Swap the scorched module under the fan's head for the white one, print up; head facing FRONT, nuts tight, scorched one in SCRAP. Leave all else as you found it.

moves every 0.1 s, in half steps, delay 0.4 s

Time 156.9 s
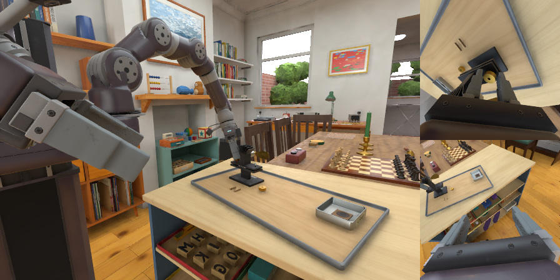C510 R479512306573562530535503407094e408414299 L526557458522593470506530595033e483454438

L498498499478402531500
L498498501478402531500
L498498499478402531500
L499498498476402532500
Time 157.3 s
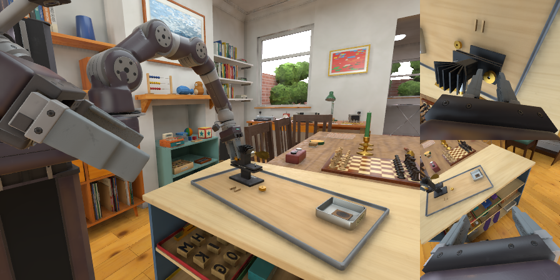C510 R479512306573562530535503407094e408414299 L526556458522593470435537566033e484453438

L499498498476402532500
L500498500476400532500
L499498498478402531500
L498498499478404531500
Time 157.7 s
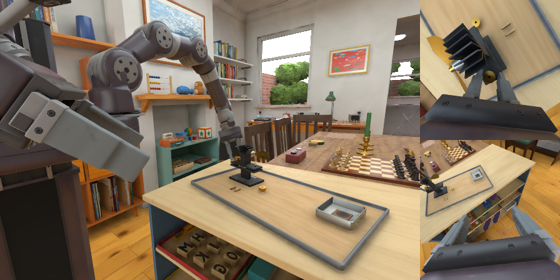C510 R479512306573562530535503407094e408414299 L526556458522593470403523498033e484452439

L498498499476402532500
L498498499476402532500
L499498498477402534500
L500498500478402533500
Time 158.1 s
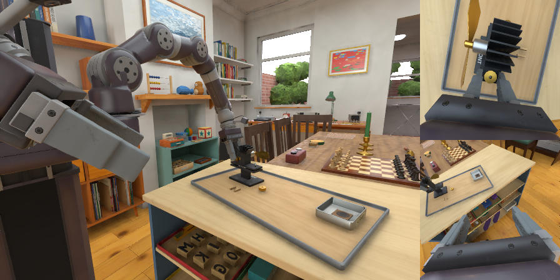C510 R479512306573562530535503407094e408414299 L526557458522593470427495431033e484451439

L499498498478402531500
L498496499479408529500
L498496501487440518500
hold
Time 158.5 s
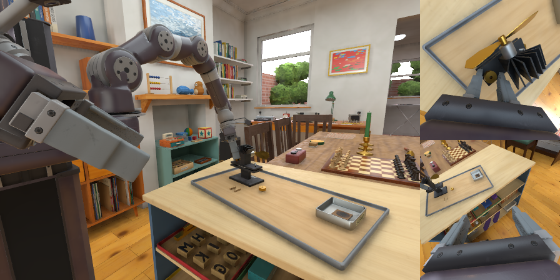C510 R479512306573562530535503407094e408414299 L526557458522593469494470405033e485451440

hold
L499498498500502500497
hold
L498498499500500500497
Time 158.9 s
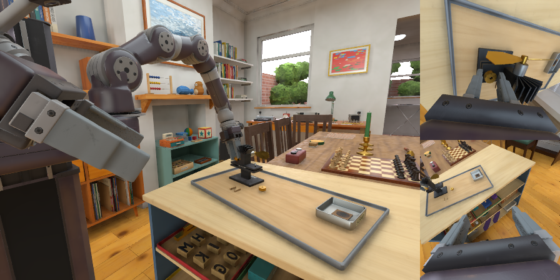C510 R479512306573562530535503407094e408414299 L526556458523593470555462425033e485451440

L498498499
L498498499500500500497
hold
L498498499501508498500
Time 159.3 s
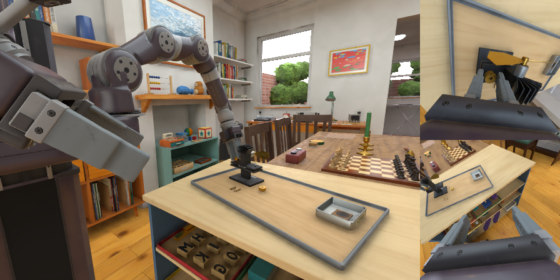C510 R479512306573562530535503407094e408414299 L526556458522593470556462426030e485451440

L498498499511542486500
L499498498519578474500
L499498498524600468500
L499498498525602466500
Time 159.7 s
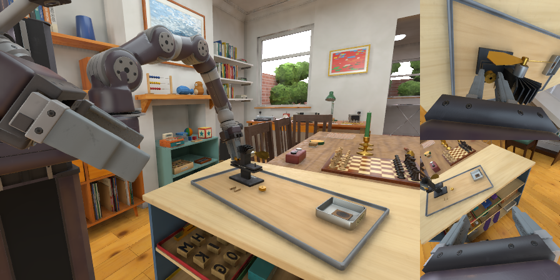C510 R479512306573562530535503407094e408414299 L526556458522593470556462426026e485451440

L499498498525604466500
L499498498523602466500
L499498498523602466500
L498498499525604466500
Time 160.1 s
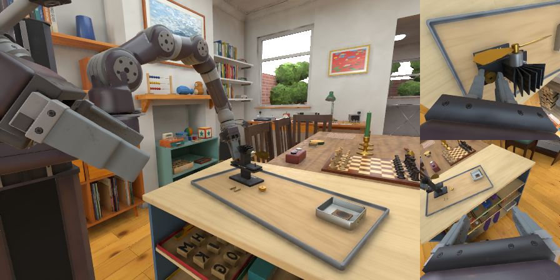C510 R478512306573562530535503407094e408414299 L526556458522593470509467406027e485451440

L498498499525604466500
L499498498523604466497
L499498498523602466508
L500498500523602466500
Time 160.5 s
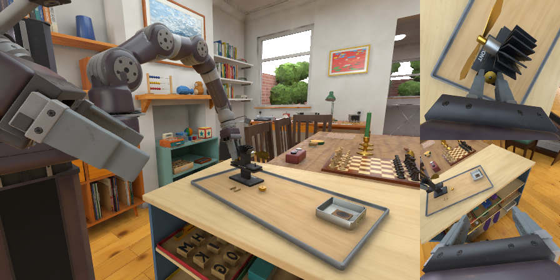C510 R478511306573562530535503407094e408414299 L526556458522593470436491424026e485451439

L500498500523602466508
L500498500525602464500
L499498498525602464500
L498498499525604466500
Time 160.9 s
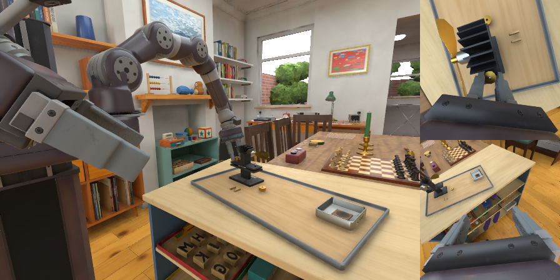C510 R479511306573562530535503407094e408414299 L526557457522593470402520491026e484452438

L498498499523604466500
L498498499523602466500
L498498499525602466500
L499496498525602466508
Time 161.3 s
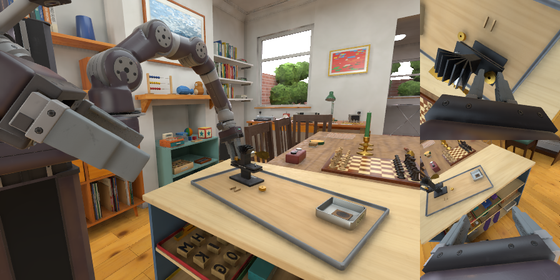C510 R479512306573562530535503407094e408414299 L526557458523593470431537562027e484453438

L499496498526604467500
L499496498524598468500
L498498499519578474500
L498500499513556482500
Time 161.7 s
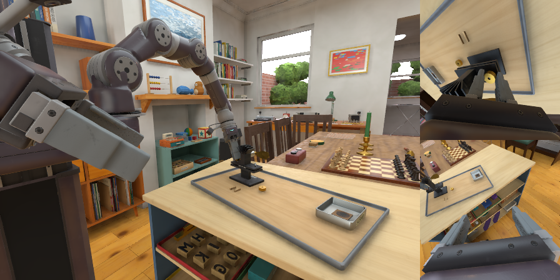C510 R479512306573562530535503407094e408414299 L526557458523592469503531595027e483454438

L498498499507534490500
L498498499505516494510
L498498499501506498508
L499498498499502498500
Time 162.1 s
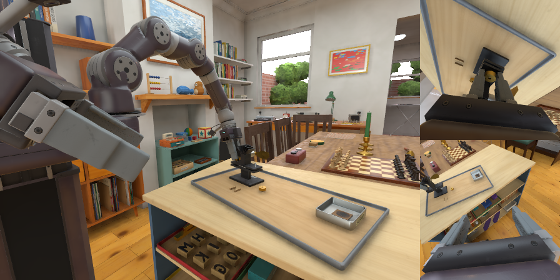C510 R479512306573562530535503407094e408414299 L526556458522593470568507573026e483454437

L499498498
hold
hold
hold
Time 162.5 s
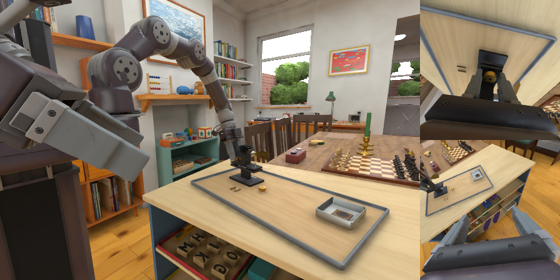C510 R479512306573562530535503407094e408414299 L526557458522593470580501561033e483455436

hold
L498498499491460513500
L498498501481420526500
L498498501478402531500
L498498499478402533500
L499498498477402534500
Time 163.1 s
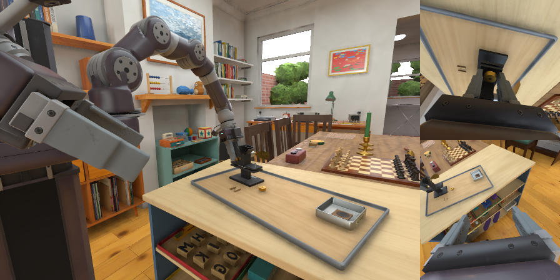C510 R479512306573562530535503407094e408414299 L526557458522593470580501560033e482455437

L499498498476402532500
L500498500476402532500
L498498499476402532500
L498498499476400532500
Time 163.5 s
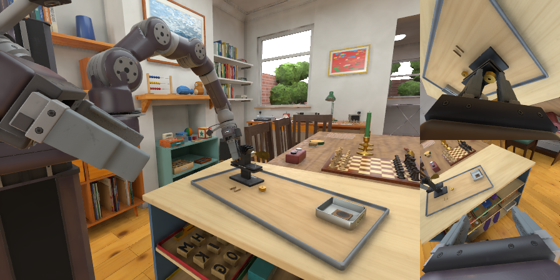C510 R479512306573562530535503407094e408414299 L526557458522593470524524594033e483454437

L498498499478402531500
L498498499478402531500
L500498500478404531500
L500496500476402532500
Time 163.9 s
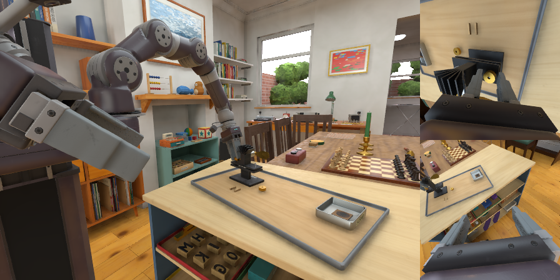C510 R479512306573562530535503407094e408414299 L526557458522593470450538578033e484453438

L499498498476402532500
L498498499476402532500
L498498499476402532500
L499498498478402531500
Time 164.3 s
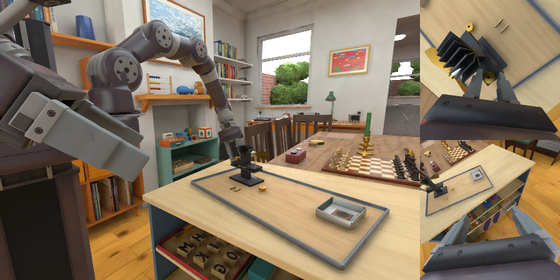C510 R479512306573562530535503407094e408414299 L526557458523593470406528517033e484452438

L499498498477400534500
L499498498476402532500
L498498499476402532500
L498498499478402533500
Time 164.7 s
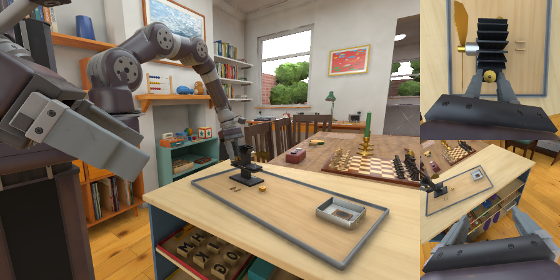C510 R479512306573562530535503407094e408414299 L526556458522593470416503446033e484452439

L498498499478402533500
L500498500478402531500
L499498498477408530500
L498498501487442518500
